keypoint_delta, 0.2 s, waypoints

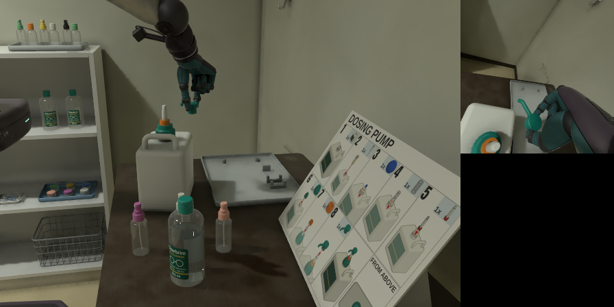R -91 230 998, 0 100 0, 40 0 91, 15, tips 15 25 124, 15 65 126, 7 45 63, -10 42 56, -22 41 51. Base. Camera 475, 0 34 94, 100 -1 0

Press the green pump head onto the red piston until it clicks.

R487484492509500512489500488t502524493i504477492m500500500r500500500l501500500 B500500500
